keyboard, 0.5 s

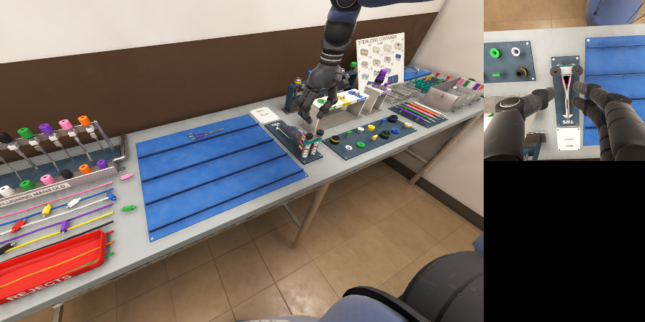R 260 372 615, 0 100 0, -94 0 -34, 30, tips 0 -27 177, 15 26 178, -15 25 178. Base. Head -14 44. Camera 538, 0 70 71, 100 0 0

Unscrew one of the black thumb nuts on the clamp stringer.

> f5
